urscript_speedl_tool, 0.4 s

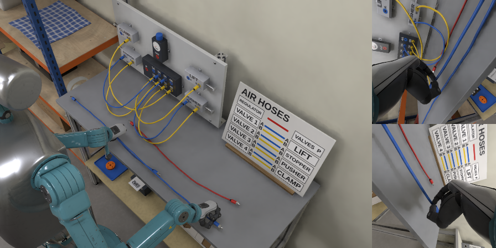R 107 1285 585, 39 88 -25, 66 -8 75, 0, tips 18 37 106, 19 54 108, 7 45 63. L -313 1286 996, -28 87 40, -74 8 -67, 0, tips 17 -37 106, 19 -54 108, 6 -45 63. Base. Camera 1337, 0 77 64, 100 0 0

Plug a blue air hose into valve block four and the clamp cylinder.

speedl(in_tool([0.015, 0.060, -0.176, -0.29, 0.12, -0.44]), a=5) # right
rq_move(255) # right
set_thumb([0.001, 0.003, -0.002]) # right
set_index([-0.001, -0.005, -0.005]) # right
set_middle([0.000, 0.000, 0.000]) # right
speedl(in_tool([-0.102, -0.065, -0.116, 0.28, -0.07, 0.43]), a=5) # left
rq_move(255) # left
set_thumb([0.000, 0.000, 0.000]) # left
set_index([0.000, 0.000, 0.000]) # left
set_middle([0.000, 0.000, 0.000]) # left
set_base([0.000, 0.000, 0.000])
